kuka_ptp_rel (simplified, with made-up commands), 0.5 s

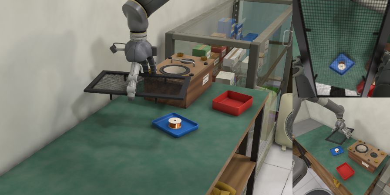R joints -15 52 -25 79 7 64 57, 711 -2 158, 0 0 -100, 1 -100 0, 152, tips 0 -115 159, 30 114 163, 0 114 163, -30 114 163. Torso joints 843. Base. Camera 378 1218 683, 22 -88 -41, -97 -24 -1

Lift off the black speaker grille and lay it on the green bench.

PTP_REL {A1 -2.86, A2 7.30, A3 8.15, A4 -12.13, A5 -7.84, A6 2.83, A7 -18.21}
